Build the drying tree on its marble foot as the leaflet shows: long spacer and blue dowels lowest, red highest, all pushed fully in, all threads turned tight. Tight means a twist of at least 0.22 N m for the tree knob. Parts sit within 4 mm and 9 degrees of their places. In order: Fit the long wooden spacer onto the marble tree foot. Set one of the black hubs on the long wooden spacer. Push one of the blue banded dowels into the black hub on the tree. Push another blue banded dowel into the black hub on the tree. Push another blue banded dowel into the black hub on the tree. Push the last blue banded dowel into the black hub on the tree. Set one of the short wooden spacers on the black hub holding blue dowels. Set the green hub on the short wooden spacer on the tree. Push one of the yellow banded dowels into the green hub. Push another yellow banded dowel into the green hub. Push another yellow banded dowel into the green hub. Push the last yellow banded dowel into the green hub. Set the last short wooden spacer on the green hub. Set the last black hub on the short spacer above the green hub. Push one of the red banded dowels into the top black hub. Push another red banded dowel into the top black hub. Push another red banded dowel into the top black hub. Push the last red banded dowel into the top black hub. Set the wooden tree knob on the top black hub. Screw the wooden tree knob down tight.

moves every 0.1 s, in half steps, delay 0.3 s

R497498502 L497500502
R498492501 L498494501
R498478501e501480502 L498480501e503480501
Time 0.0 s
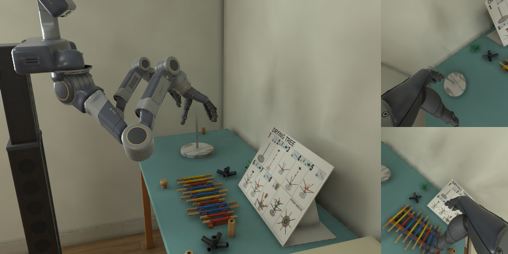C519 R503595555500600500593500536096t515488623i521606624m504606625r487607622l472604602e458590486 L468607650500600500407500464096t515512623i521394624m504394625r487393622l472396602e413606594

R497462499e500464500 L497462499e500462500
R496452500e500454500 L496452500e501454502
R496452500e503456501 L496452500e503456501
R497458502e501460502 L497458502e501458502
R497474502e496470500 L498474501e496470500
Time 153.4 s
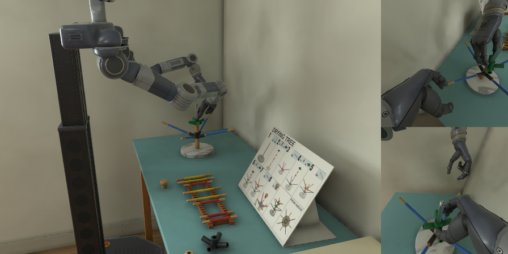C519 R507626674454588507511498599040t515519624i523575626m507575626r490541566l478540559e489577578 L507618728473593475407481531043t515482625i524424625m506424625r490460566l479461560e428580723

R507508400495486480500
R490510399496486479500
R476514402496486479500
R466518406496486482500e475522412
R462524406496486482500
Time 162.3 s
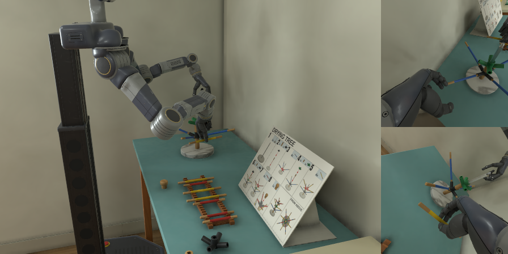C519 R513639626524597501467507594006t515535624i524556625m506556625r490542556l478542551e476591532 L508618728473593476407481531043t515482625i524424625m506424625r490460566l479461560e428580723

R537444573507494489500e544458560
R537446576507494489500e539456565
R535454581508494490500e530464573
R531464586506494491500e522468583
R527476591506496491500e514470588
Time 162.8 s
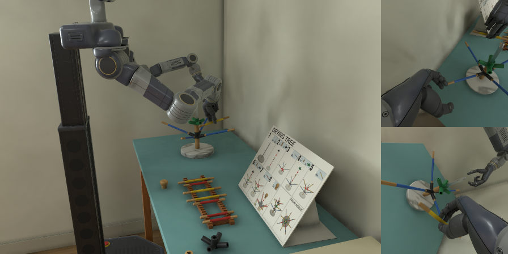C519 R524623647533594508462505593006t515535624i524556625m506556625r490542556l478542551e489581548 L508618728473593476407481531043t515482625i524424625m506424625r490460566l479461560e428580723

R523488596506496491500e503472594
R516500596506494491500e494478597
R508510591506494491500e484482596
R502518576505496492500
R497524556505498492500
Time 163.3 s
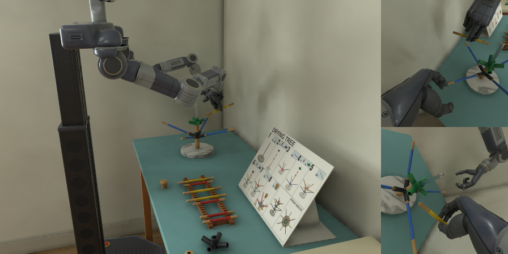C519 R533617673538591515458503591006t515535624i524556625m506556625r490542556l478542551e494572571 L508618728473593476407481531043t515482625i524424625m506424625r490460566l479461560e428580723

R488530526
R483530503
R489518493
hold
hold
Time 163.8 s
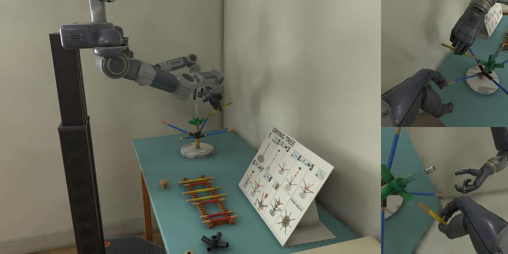C519 R532623689542589519456502590006t515535624i524556625m506556625r490542556l478542551e489570589 L507618728473593475407481531043t515482625i524424625m506424625r490460566l479461560e428580723

hold
hold
hold
hold
hold
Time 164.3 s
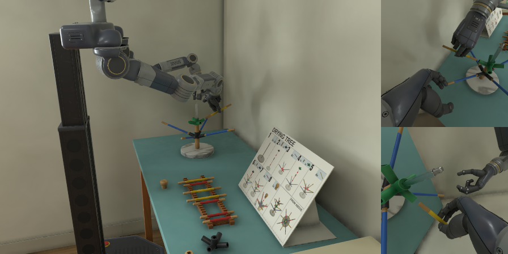C519 R531624689542588519456502590006t515535624i524556625m506556625r490542556l478542551e488571589 L508618728473593476407481531043t515482625i524424625m506424625r490460566l479461560e428580723

hold
R497498495
hold
R497496495
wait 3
R492502495
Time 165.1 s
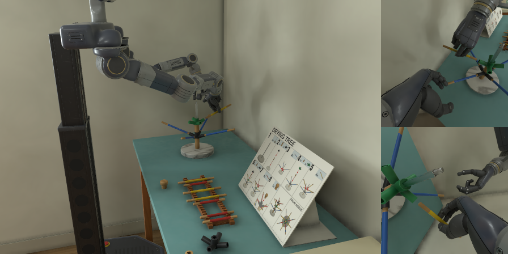C519 R531624689542588519456502590006t515535624i524556625m506556625r490542556l478542551e488572588 L508618728473593476407481531043t515482625i524424625m506424625r490460566l479461560e428580723

R487504494502500499500
R486504492t500509497r500501500
R489502493
R491502494
R492500495
R492500495
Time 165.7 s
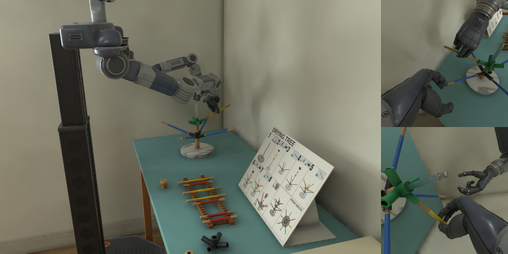C519 R529625688543588520456501590006t515535624i524556625m506556625r490542556l478542551e489573586 L508618728473593476407481531043t515482625i524424625m506424625r490460566l479461560e428580723

hold
hold
hold
hold
hold
hold
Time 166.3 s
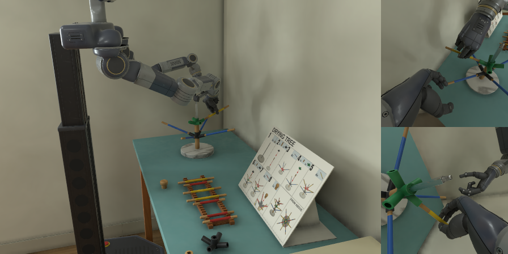C519 R528626687543588520456501590006t515536624i524556625m506556625r490543556l478542551e489574585 L508618728473593475407481531043t515482625i524424625m506424625r490460566l479461560e428580723

R494500494502502499500
R489500490502504499500
R488502488502504499500
R487504489
R483504492
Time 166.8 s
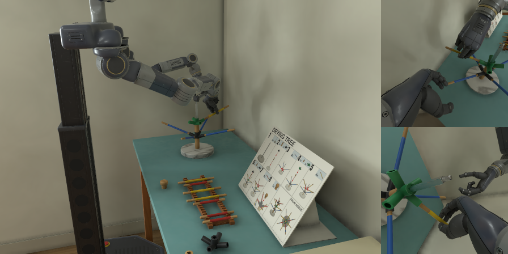C519 R528626687543588520456501590006t514536624i524556625m506556625r490543556l478542551e489574584 L508618728473593475407481531043t515482625i524424625m506424625r490460566l479461560e428580723

R483504492
R485504490
R485504490e503500493
R486502492
R489502493
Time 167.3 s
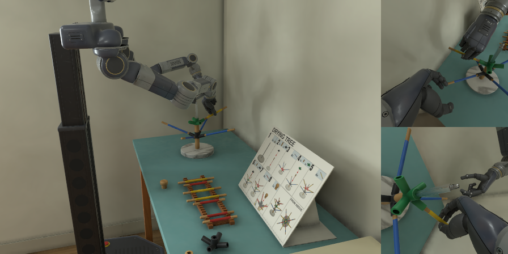C519 R525627685544588520458500591006t514536624i524556625m506556625r490543556l478542551e489577580 L508618728473593476407481531043t515482625i524424625m506424625r490460566l479461560e428580723

R491502494
hold
hold
Rt501506498i499497499
Rt500502500i500499500m500499500
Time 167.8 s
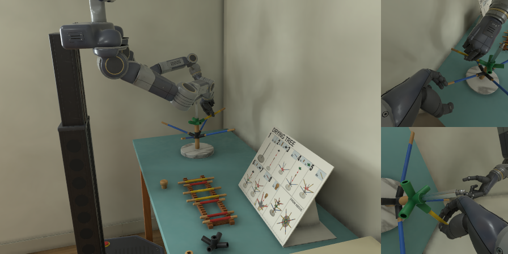C519 R522628684544588520458500591006t514536624i524556625m506556625r490543556l478542551e489578578 L508618728473593476407481531043t515482625i524424625m506424625r490460566l479461560e428580723

Rt500499500i500501500m500501500
Rt500498500i500502500m500502500
Rt501497500i500503500m500504500
Rt501497500i500504500m500504500
Rt501498500i500505500m500505500r500499502l500499502
Rr500499504l500499503
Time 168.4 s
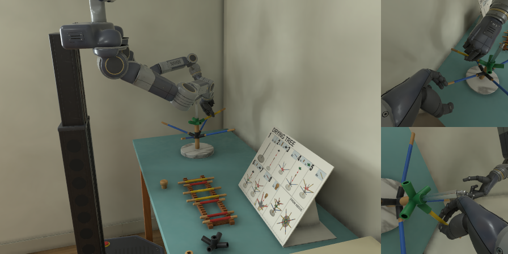C519 R522628684544588520458500591009t513534624i524558625m506558625r490543556l478542551e489578578 L507618728473593476407481531043t515482625i524424625m506424625r490460566l479461560e428580723

Rr500497505l501498506 L500494496
Rt501499500r500499506l500499504 L513476490498496497500
R498492497l500500503 L526456482496492493500
R496470493r500501503l500500502 L537440475492488491500
R497448483500502500500r500500502 L541428471491486489500
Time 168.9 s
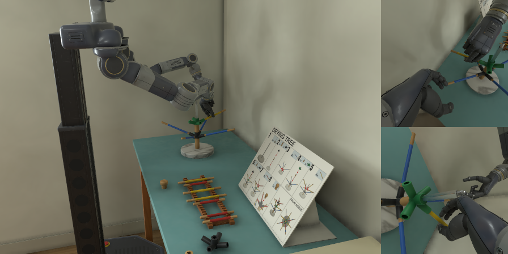C519 R522629684544588520458500591017t514531624i524563625m506563625r490541560l478540554e489578578 L508617728473593475407481531043t515482625i524424625m506424625r490460566l479461560e428580723

R502454454498504504500r500500502l501500501 L541426468491486489500
R506474421497504507500l501500501e514498438 L540430469491486489500
R509494403495506508500r500500501 L536440474492488491500
R508510397494506509500 L527452479496492493500e516480504
R503520397493506511500l500499501 L515472486498496497500
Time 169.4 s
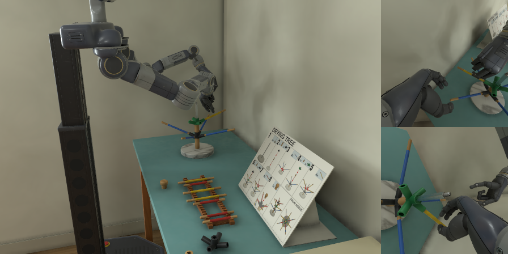C519 R522621681544588519459501591018t515530624i524563625m506564625r490541565l478540558e491576573 L517603723482593468403490523043t515482625i524424625m506424625r490460566l479461560e432577723

R497522399493508511500 L502490496499498498500
R490524399493508511500 L497498499
R484524400493506511500e474518429
R478524401491506512500e470514432
R470524401491506512500e465516435
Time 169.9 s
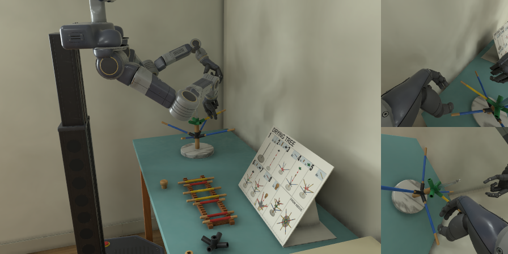C519 R524623652537592512465502593018t515530624i524563625m506564625r490540566l479539560e489581551 L525591717491592462401496516043t515482625i524424625m506424625r490460566l479461560e435574724

R465526404492506514500e457520437
R462528406492504514500e455518441
R458530408492504514500
R459532410492504514500
R460536412490504515500
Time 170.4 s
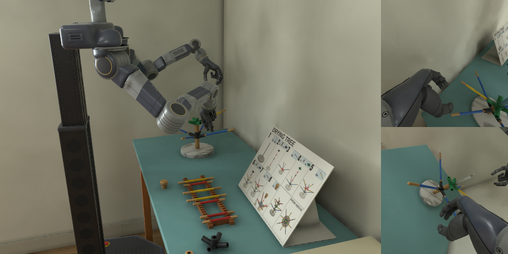C519 R518629628528596505469505595018t515530624i524563625m506564625r490540566l479539560e479586532 L525591718491592462401497516043t515482625i524424625m506424625r490460566l479461560e435574724

R461544413490502515500
R465552416492502514500e448508464
R470558420494502513500
R475562428493502511500
R481566441495502510500
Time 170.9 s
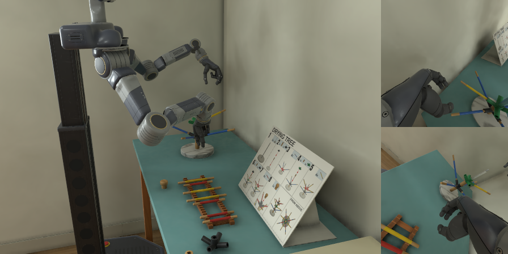C519 R506640601514599496472508596018t515530624i524563625m506564625r490540566l479539560e464592518 L525591718491592462401497516043t515482625i524424625m506424625r490460566l479461560e435574724

R491564461495502508500
R496556482497502507500
R497534495
hold
hold
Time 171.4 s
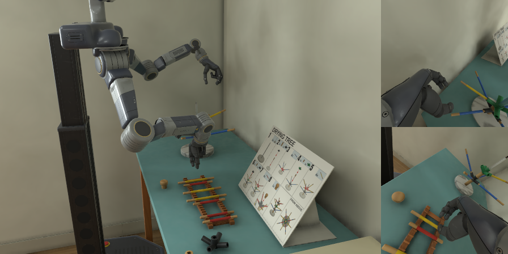C519 R501657584504600491473510596018t515530624i524563625m506564625r490540566l479539560e452595514 L525591717491592462401497516043t515482625i524424625m506424625r490460566l479461560e435574724

R499498498
hold
hold
hold
hold
hold
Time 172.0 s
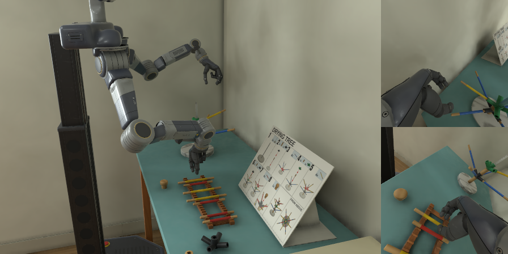C519 R500661583503599490474510596018t515530624i524563625m506564625r490540566l479539560e452596515 L525591718491592462401497516043t515482625i524424625m506424625r490460566l479461560e435574724

R498500501
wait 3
R500518500
R498536501
R498540501e506506510
R497534499
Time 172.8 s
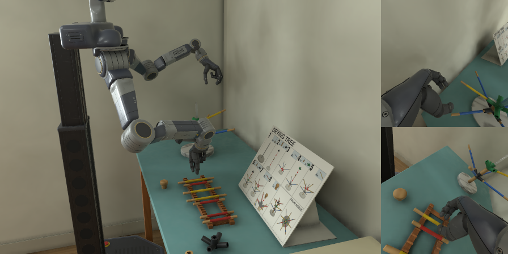C519 R501662584503599490474510596018t515530624i524563625m506564625r490540566l479539560e452596515 L525591718491592462401497516043t515482625i524424625m506424625r490460566l479461560e435574724

R499528498
R497522499
R499512498
hold
hold
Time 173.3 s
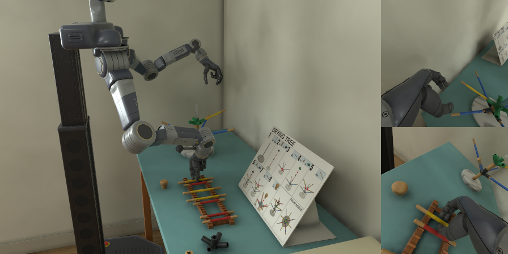C519 R501671584502599490473510596018t515530624i524563625m506564625r490540566l479539560e453598518 L525591718491592462401497516043t515482625i524424625m506424625r490460566l479461560e435574724

hold
Rt500504501i500495500m501495500
hold
Rt500504500i500495500m500495500
Rt500506500i500494500m500494500
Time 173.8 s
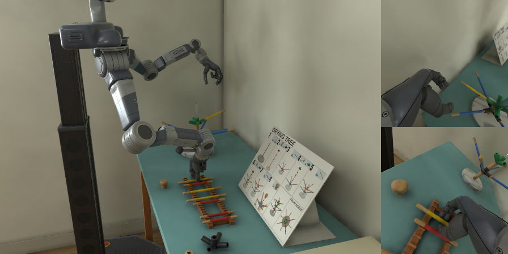C519 R501673584503599490474510596018t515530624i524563625m506563625r490540566l479539560e453598518 L525591718491592462401497516043t515482625i524424625m506424625r490460566l479461560e435574724

Rt500506500i500495500m500494500
Rt500501500i500497500m500499500
Rt500506498i499497499m499498498r500500499l500500499
Rt501510496i498496498m499496497r500500497l501500497
R497498499t501511496
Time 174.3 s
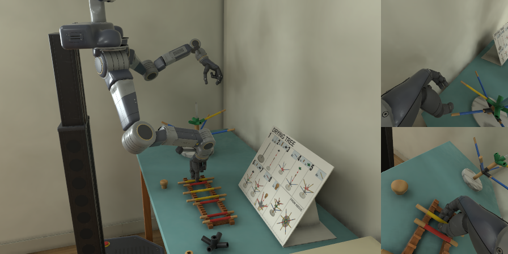C519 R501672584503599490474510596007t515535626i525556626m507556627r490540566l479539560e453598518 L525591718491592462401497516043t515482625i524424625m506424625r490460566l479461560e435574724

R499492498t501512497i499494498m500494498r500500497l501501497
R499482498t501511497i499493498r500500497l501501497
R499468498
R499460498r500500497l500500498
R499458498
R499462498i499494498r500501497l500500498
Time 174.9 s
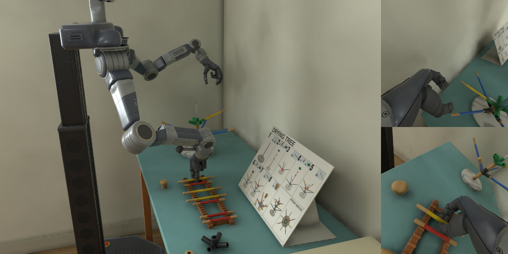C519 R501671584503599490473510596005t515536625i524556626m506556626r490540562l479540556e453598518 L525591718491592462401497516043t515482625i524424625m506424625r490460566l479461560e435574724

R499476498
hold
Rr500501498l500501499
hold
hold
